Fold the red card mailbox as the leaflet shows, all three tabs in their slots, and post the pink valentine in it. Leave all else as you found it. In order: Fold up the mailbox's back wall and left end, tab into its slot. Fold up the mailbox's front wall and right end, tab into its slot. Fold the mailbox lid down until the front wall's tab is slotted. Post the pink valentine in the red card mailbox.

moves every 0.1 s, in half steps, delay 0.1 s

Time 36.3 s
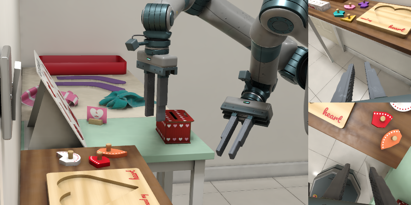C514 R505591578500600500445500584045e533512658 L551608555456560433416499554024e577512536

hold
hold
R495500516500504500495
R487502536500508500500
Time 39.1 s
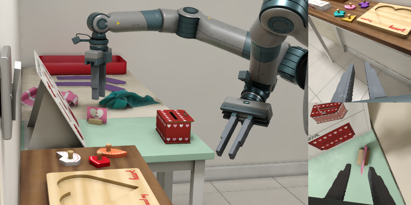C514 R454607697500600500534500594040e535539724 L550608555456560433416499554024e577512536

hold
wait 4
R502496498
hold
hold
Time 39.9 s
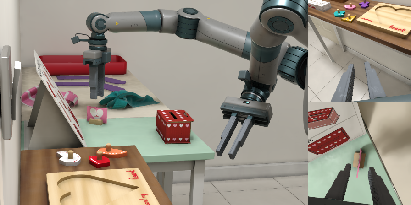C514 R452607700500600501535499593040e535539724 L550608555457560433416499554024e577512536

hold
R502510498
R502524498
R502544498498500500500
R502554498
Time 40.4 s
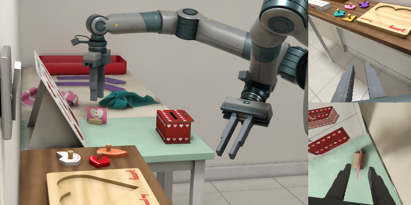C514 R452610700500600501535499593040e535540724 L551608555456560433416499554024e577512536

R502554498
R502546496
R502528496
R502512498500500500500
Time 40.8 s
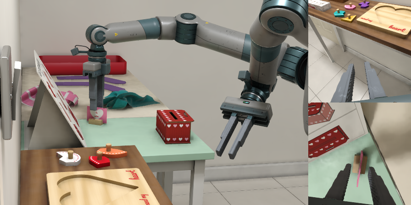C514 R452620699500600500536500593040e534545724 L550608555457560433416499554024e577512536

hold
hold
hold
R502498498500500500460
hold
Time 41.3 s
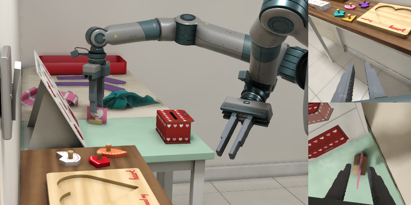C514 R452620699500600500536500593040e534545724 L550608555457560433416499554024e577512536

hold
R504496498
hold
hold
R502492500
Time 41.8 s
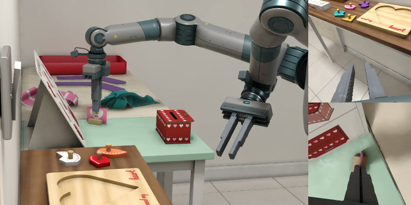C514 R452620699500600500536500593002e534545724 L550608555457560433416499554024e577512536

R502484500
R508466496500502500500
R518446493500506500500
R537428483500514500500
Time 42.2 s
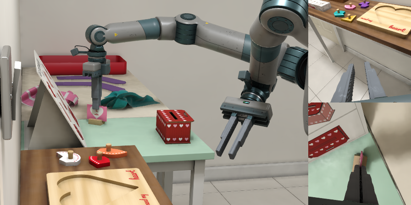C514 R453616699500600500537500593002e535543725 L550608555457560433416499554024e577512536

R559416474500524500500
R585416463500534500500
R608428454500544500500
R624446447500550498500
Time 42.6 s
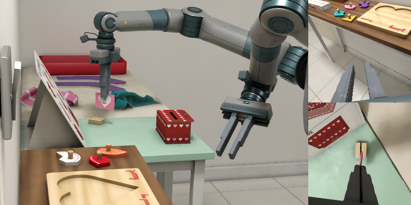C514 R464603694499600500552501586002e542537732 L551608555457560433416499554024e577512536

R634462441500556498500
R640472437498558498500
R643480435498560498500
R645486435498560498500
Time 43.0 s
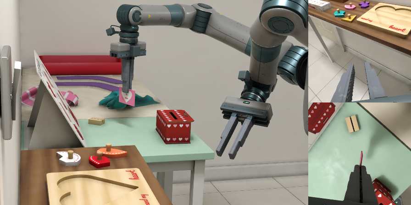C514 R483598685498600500573501568002e548535739 L550608555457560433416499554024e577512536

R647492435498560496500
R642496437498558496500
R636500441498556496500
R618502448498548498500e512490506
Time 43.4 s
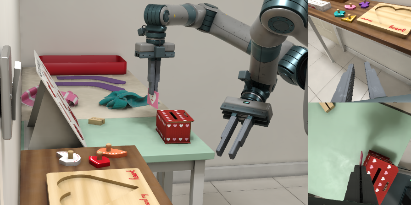C514 R509597674499600500593501537002e554535746 L551608555457560433416499554024e577512536

R594502460498538498500e510484502
R563502472500524498500e504488500
hold
R516500493500506498500
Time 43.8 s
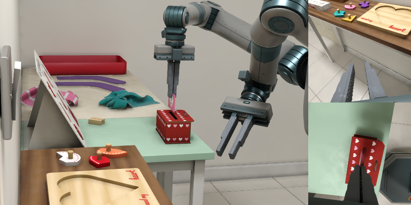C514 R520598669499600500598501521002e556533746 L551608555457560433416499554024e577512536

hold
hold
hold
R504508500
R504518502500498500500
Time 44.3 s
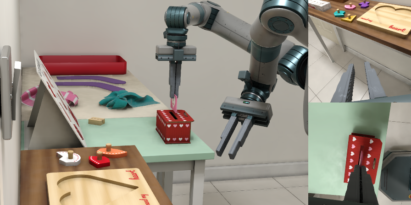C514 R521598668500600500598500519002e556533746 L550608555457560433416499554024e577512536

R506532504
R504540504
R504548502
R502552500
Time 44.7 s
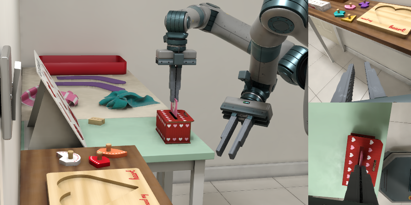C514 R522603669500600500598500520002e555536747 L550608555456560433416499554024e577512536

R504550498
R504542498e490530502
R502526498
hold
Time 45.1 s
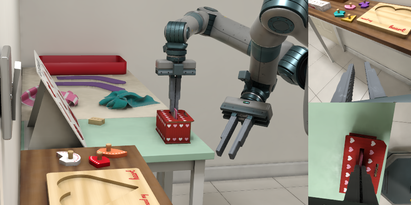C514 R522612669500600500598500520002e554541747 L550608555457560433416499554024e577512536

hold
hold
hold
R504498500500500500538
hold
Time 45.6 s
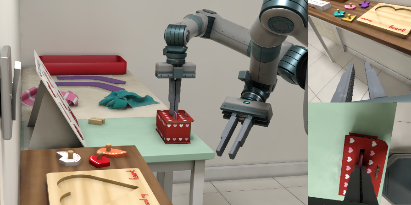C514 R521613669500600500598500520002e554541748 L551608555457560433416499554024e577512536

hold
R502498498
R502484498
R502458498
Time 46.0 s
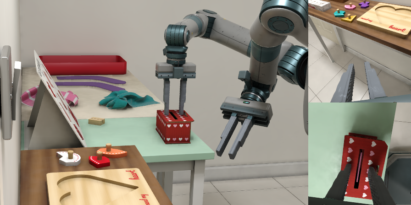C514 R522613669500600500598500520040e554541748 L550608555457560433416499554024e577512536

R502424498
R502394498
R502384498e508456490
R502390500e506458488
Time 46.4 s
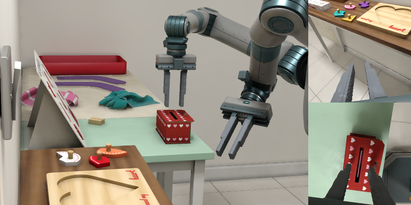C514 R522603669500600500598500520040e555539747 L550608555457560433416499554024e577512536

R504418500e506464490
R504450500e502478492
Re498490494
hold
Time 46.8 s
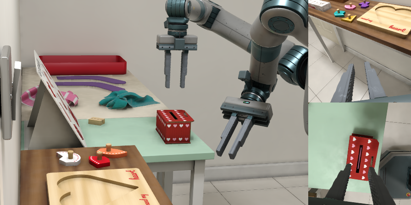C514 R522588669500600500598500520040e556532746 L551608555457560433416499554024e577512536

R502498498
hold
hold
hold
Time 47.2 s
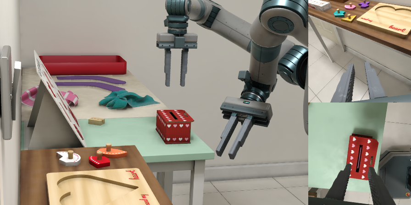C514 R522588669500600500598500520040e556532746 L550608555457560433416499554024e577512536

hold
hold
hold
hold
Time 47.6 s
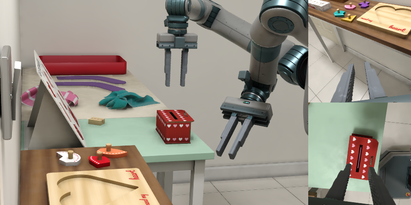C514 R522588669500600500598500520040e556532746 L550608555457560433416499554024e577512536

hold
hold
hold
hold
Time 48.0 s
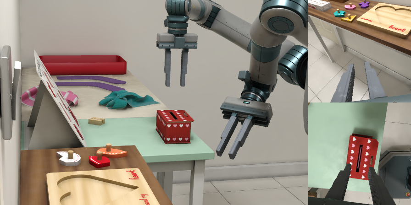C514 R522588669500600500598500520040e556532746 L550608555457560433416499554024e577512536

done
